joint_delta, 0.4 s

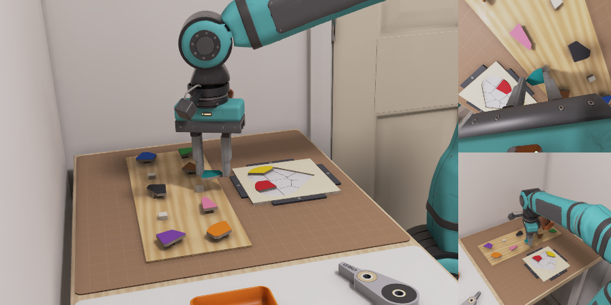R joints 32 -18 126 0 72 101, 398 -212 46, 0 0 -100, 73 -69 0, 35. Camera 895 640 457, -49 -79 -36, -84 54 -5

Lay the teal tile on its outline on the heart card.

R490382592501527257497
